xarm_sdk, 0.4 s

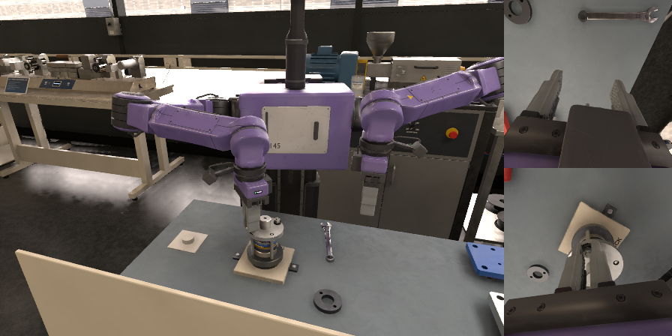R 437 -113 129, 0 0 -100, -91 -41 0, 12. L 397 156 171, 0 0 -100, -97 26 0, 70. Base. Camera 1064 -57 557, -91 -7 -41, -7 100 -2
right.set_servo_cartesian([437.1, -112.9, 129.1, -179.9, 0.0, -65.5])
right.set_gripper_position(110)
left.set_servo_cartesian([396.8, 156.2, 171.2, 179.8, -0.1, -105.2])
left.set_gripper_position(630)
base.move(0.0, 0.0, 0.0)

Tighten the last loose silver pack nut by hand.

right.set_servo_cartesian([436.1, -111.0, 128.9, -180.2, 0.1, -132.8])
right.set_gripper_position(1)
left.set_servo_cartesian([396.7, 156.7, 170.8, 180.0, -0.1, -105.2])
